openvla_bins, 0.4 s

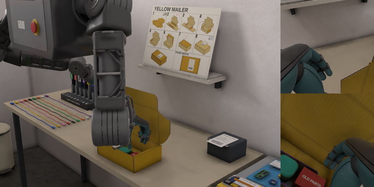R -13 194 1392, 0 96 29, 72 -20 66, 57, tips 15 11 125, 24 82 125, 7 83 125, -10 40 66. L -130 33 1604, 32 95 -6, -73 21 -65, 36, tips 15 -21 124, 24 -72 126, 6 -72 126, -10 -40 66. Base. Camera 1440, -1 -96 -29

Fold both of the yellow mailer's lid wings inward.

173 129 86 133 130 133 139 128 132 128 128 126 128 128 124 128 128 128 128 128 128 128 128 128 128 97 128 128 128 128 128 128 128 128 128 128 128 128 128 128 128
